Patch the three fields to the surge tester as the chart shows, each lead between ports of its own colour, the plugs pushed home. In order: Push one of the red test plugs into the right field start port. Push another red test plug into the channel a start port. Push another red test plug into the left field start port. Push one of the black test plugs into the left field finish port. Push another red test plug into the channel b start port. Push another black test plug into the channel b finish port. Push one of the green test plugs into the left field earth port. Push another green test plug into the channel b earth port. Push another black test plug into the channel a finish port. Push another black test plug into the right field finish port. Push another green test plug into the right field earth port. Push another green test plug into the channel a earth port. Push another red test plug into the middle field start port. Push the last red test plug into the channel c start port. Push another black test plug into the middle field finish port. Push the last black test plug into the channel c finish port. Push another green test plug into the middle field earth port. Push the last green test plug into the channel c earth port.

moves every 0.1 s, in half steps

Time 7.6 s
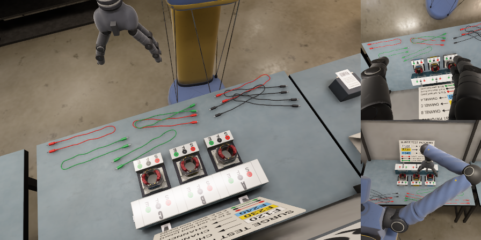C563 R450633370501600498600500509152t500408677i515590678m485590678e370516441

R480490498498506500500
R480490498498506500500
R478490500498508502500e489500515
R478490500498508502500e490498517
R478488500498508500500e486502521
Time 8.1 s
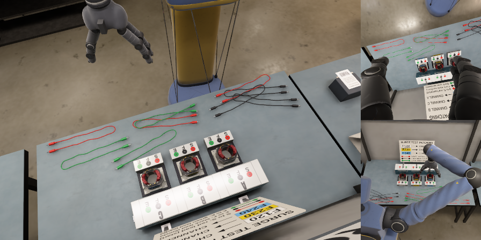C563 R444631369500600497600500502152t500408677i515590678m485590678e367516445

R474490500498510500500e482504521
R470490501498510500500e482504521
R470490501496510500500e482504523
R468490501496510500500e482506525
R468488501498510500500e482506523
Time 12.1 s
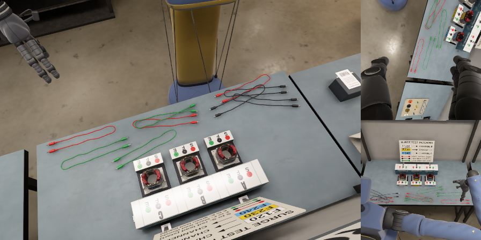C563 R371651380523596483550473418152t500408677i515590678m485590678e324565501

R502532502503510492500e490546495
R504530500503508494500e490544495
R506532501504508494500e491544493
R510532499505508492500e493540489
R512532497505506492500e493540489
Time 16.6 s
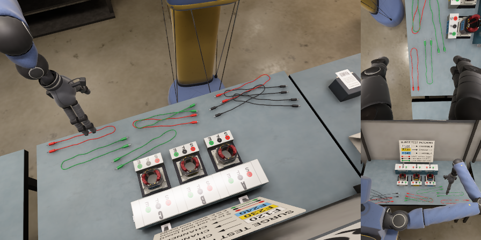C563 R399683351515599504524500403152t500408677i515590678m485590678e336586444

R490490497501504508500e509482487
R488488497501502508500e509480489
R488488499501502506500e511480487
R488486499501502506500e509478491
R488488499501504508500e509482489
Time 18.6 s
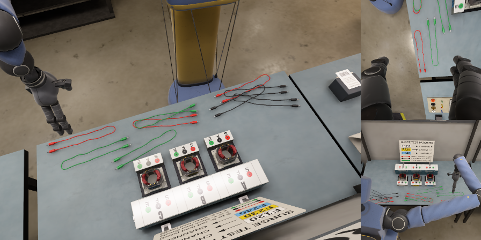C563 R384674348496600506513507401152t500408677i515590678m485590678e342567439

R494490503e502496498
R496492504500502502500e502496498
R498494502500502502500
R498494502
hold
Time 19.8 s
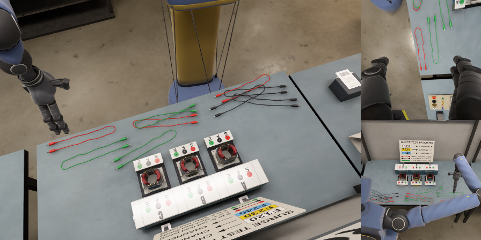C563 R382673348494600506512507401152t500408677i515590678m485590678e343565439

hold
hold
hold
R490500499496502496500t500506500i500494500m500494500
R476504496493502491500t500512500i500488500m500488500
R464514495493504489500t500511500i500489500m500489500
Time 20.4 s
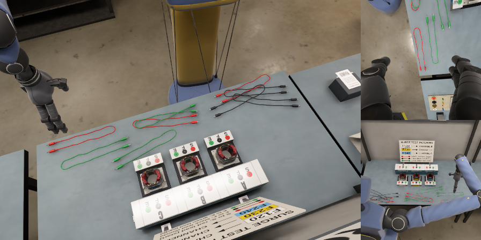C563 R380673348497600504511504401147t500414677i515584679m485584679e340568443

R458524492493504489500t500510499i500490499m500490499e480528524
R461532491495504492500t500507499i500489499m500489499
R465534491497504494500t500506500i500489500m500489500
R466538493498504498500t500506500i500488500m500488500
R466538493498504500500t500507500i500487500m500487500
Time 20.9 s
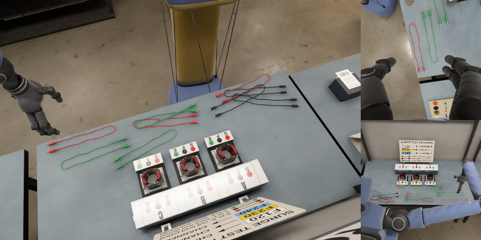C563 R369682345504600501508501400117t500427677i515567678m485567678e336575447

R466538493t500508500i500488500m500488500e497532494
R466538493500502500500t500508500i500488500m500488500e499532490
R466540493500502500500t500508500i500488499m500488499
R469538491500502502500t500509500i500488495m500488495
R468538493500502502500t500509500i500488489m500488489e503524486
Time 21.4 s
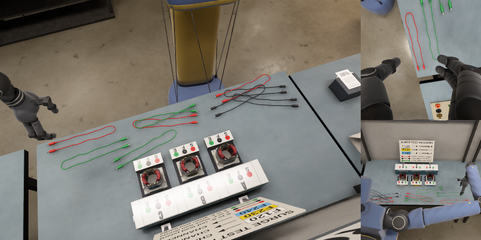C563 R359694342504600502505502400086t500439677i515547676m485547676e336580445

R468538493500502502500t500510500i500486484m500486484e506528480
R466540493t500510500i500488487m500488487
R469538491500500504500t500512494i500489493m500489493e508520481
R470540493502500504500t500512488i500491498m500491498e510528475
R470540493502502504500t500512483
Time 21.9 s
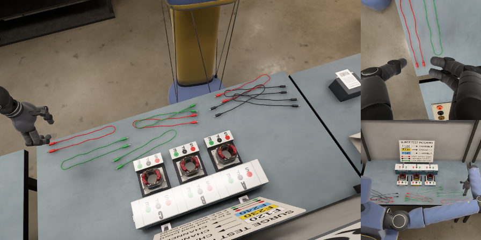C563 R350706339503600503505503400049t500457671i515528660m485528660e338587440

R470540493500500504500t500512487i500494499m500494499
R470540493500500504500t500509493i500495500m500495500
R470542495500500504500t500507498i500496500m500496500
R472542494499498506500t500505500e512532475
R474542494t500505500
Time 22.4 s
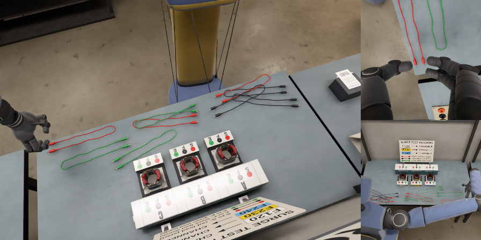C563 R342717337500600505504505400029t500470658i515522660m485522660e340592435

R476544496500498504500t500503500
R478544496500498504500t500506498i500495498m500495498
R480546496500496504500t500501500i500499500m500499500
R484548497500496504500t500506498i500495498m500495498e516540473
R488548497500496504500t500502501i500502501m500502501
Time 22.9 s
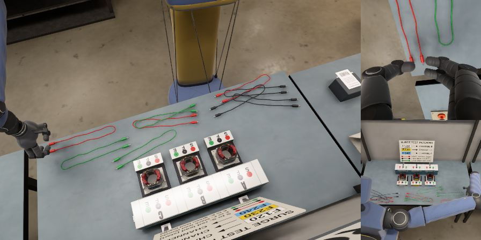C563 R336732334496600506507506400020t500476658i515518659m485518659e343598430

R492548501500494502500
R496542502500494502500
R498530502500496502500e514532481
R502518502e509532485
R502506502
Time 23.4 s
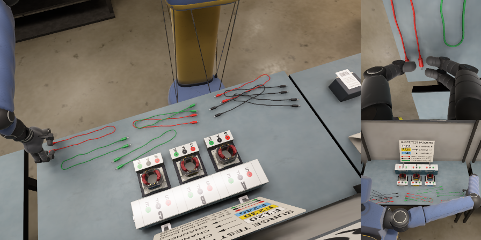C563 R334743334495600507511507401020t500478658i515520660m485520660e346605426

R502498502
hold
hold
R504502504502482502500
R503508506504466504500t500502499i500498499m500498499
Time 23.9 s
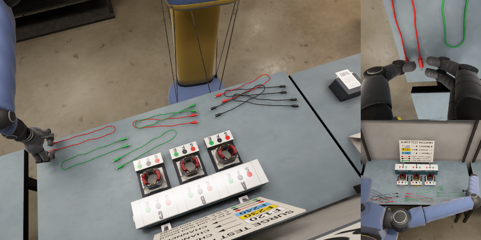C563 R334744334494600507516507402020t500478658i515520660m485520660e346606426

R505508508505462506500t500502500i500498500m500498500
R505508508506464504500t500503499i500498499m500498499
R503508506504476502500t500505498i500496498m500496498
R504510504t500500501i500499500m500499500
R504512502t500502500i500498500m500498500
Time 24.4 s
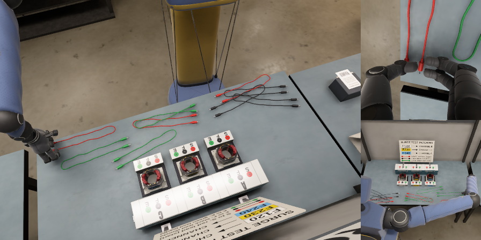C563 R334748335489599508540512409012t500482657i515517659m485517659e348606424

R502514502t500498501i500501501m500501501
R502512502t500499501i500501501m500501501
R502506502t500503501i500497501m500497501
R502500502t500505501i500496501m500496501
Rt500505500i500495500m500495500
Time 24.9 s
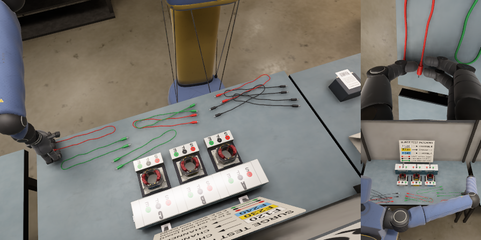C563 R334751335489599508540512409009t500484659i515515660m485515660e348608423

Rt500504500i500495500m500495500
Rt500499500i500495500m500495500
Ri500495500m500499500
Ri500494499m500500499
Ri500494499
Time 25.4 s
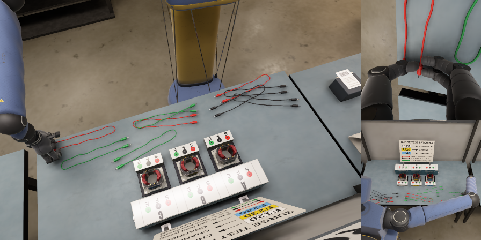C563 R334751335489599508540512409004t500484659i515509661m485512661e348608423

Ri500494499
Rt500502499i500499499m500498499
R502494502t500504498i500498498m500496499
R502488502t500505498
R502482502m500496498
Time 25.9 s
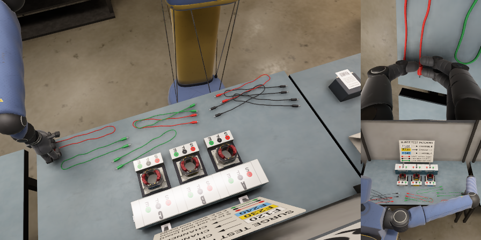C563 R334750335489599508540512409003t500484659i515507660m485512661e348608423

R502472504t500506497i500496498m500495498e504490496
R504464502
R504458502t500507496i500495497m500494497
R502460502
R500472504
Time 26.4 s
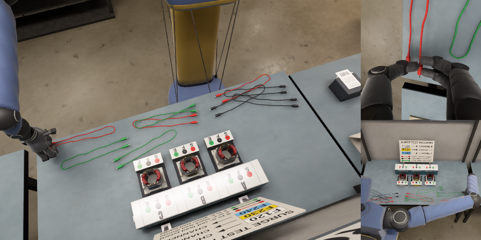C563 R334742335489599508540512409003t500485659i515507661m485512661e346603425

hold
Rt500508495i500494496m500493496
hold
R504492502498502500500t500509495i500493496m500492496
R504470504485508491500t500510495
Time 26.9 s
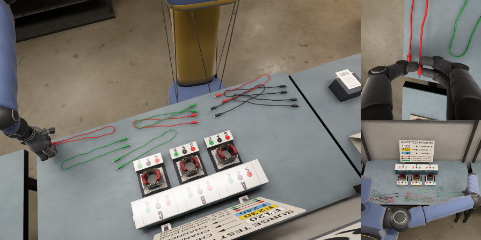C563 R334741335489599508539511409002t500485659i515507660m485512661e346603426

R505444508471512481500t500510494i500492495m500491495
R509430513464516477500
R519426508460518473500t500510494
R528428506460520473500
R546422504458520470500
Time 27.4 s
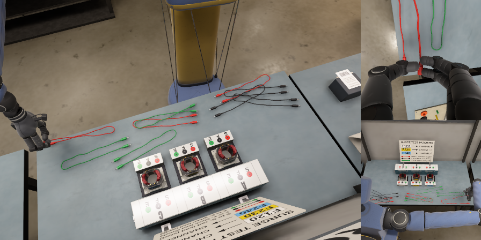C563 R338724336507597477524476406002t500485659i515507661m485512661e328602459

R570414500455520468500
R590416502457518466500
R604426501461514466500
R615442498469510467500e490512563
R623454497475508468500e497512540
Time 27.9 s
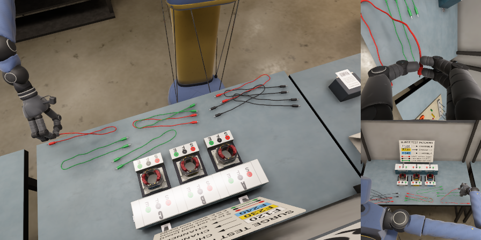C563 R363705334526579444498442418002t500485659i515507661m485512661e321605486

R627466493479508466500e498510518
R629474493483506466500
R627486495487504465500
R629492493489504463500
R631502493493506463500
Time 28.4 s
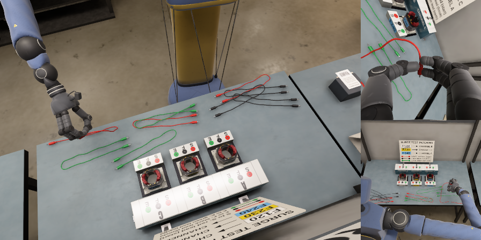C563 R393699332541562433477436427002t500485659i515507661m485512661e321606484

R629508491495506461500
R627516489495506459500
R626526487498506458500e526510402
R624536487502508454500e536516389
R622542484504510450500e544530381
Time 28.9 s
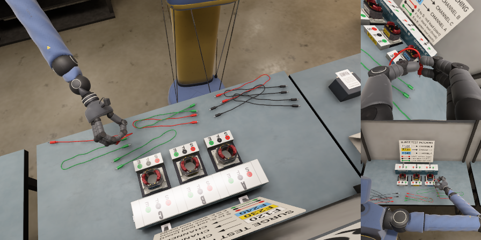C563 R431705327556541428448451430002t500485659i515507661m485512661e327607462

R612554483504514450500e555548376
R600560482504516450500e562564381
R588566481506518450500
R570570482506520450500
R556572485506522454500
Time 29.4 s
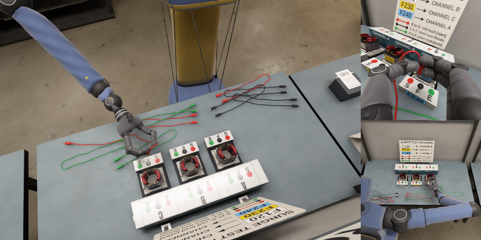C563 R456721321559520422423485438002t500485659i515507660m485512661e343625433

R537562489505520466500
R521544494502514478500e536578483
R508522499501508488500e516548499
R504506502
hold
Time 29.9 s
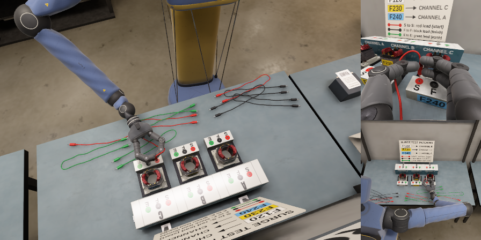C563 R461731319554512417416502446002t500485659i515507660m485512661e351640428

hold
R502498502
hold
R500498502
hold
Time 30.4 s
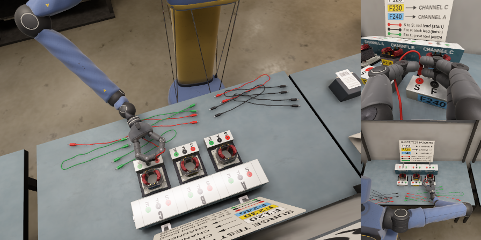C563 R461732319554512416416502446002t500485659i515507660m485512661e351640428

hold
R502498502498500500500
R500504502494500499500t500514491i500489493m500487493
R499510506492500499500t500516490i500488492m500486492
R501510506494500499500
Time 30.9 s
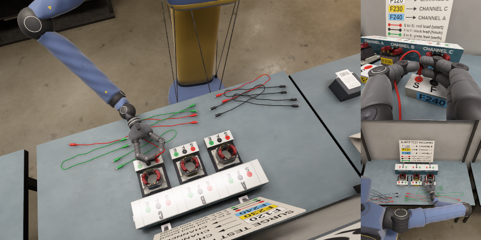C563 R460733319554508416416500446002t500485659i515507660m485512661e352643427

R502506504i500487492
R502504502
R500506502
R500510502
R500516504
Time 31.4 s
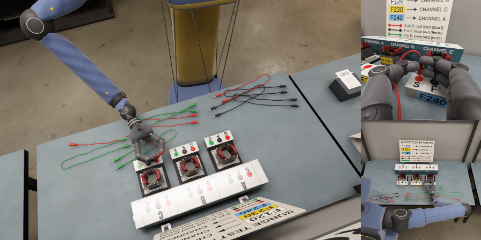C563 R460734319554507416416500446002t500485659i515506661m485512661e353644427

R500522504
R500528504
R500532504
R500538504
R500542504
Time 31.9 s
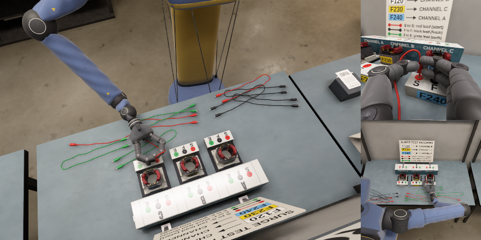C563 R460736319554507416416500446003t500485660i515508661m485512660e354646427

R499538506
hold
hold
R501520506e506504495
R501516506
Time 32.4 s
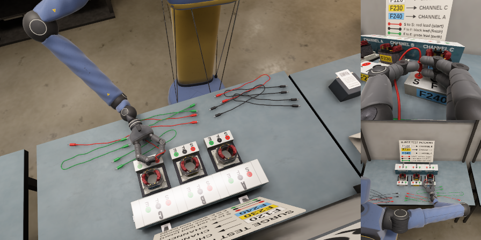C563 R460736319554506416416500446003t500485660i515508662m485512660e355646426

hold
hold
R499508506
R501502506t500515490i500488492m500488494
R501496506t500514491i500488493
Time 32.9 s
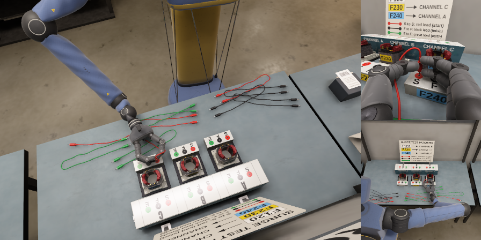C563 R460736319554507416416500446003t500485660i515508661m485512660e354646426

R499492506i500489493m500489494
R499488506500500504500t500513492m500489495
R501486506499500506500
R502488504i500490494m500490495
hold
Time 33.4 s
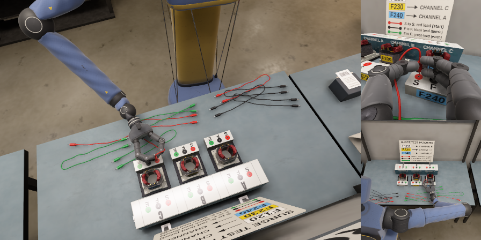C563 R460734319553509416416498446002t500485660i515507661m485511661e353643428

hold
hold
R504500500508500499500t500514491i500488493m500489494
R504502500514500499500t500515491m500488494
R504500502510500501500
R502502504
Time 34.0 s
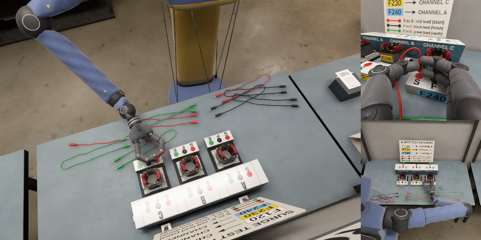C563 R460735319553514417416502446002t500485660i515507662m485511661e352641428

R502504502
R502504502
R502502502
R502504502e505500492
R502508502
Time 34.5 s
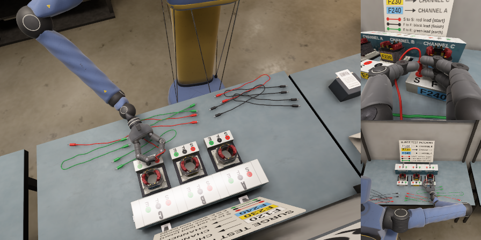C563 R460737319553515417416502446002t500485660i515507662m485511661e352641427

R502510500
R502512502
R502512502
hold
R502508502502500500500
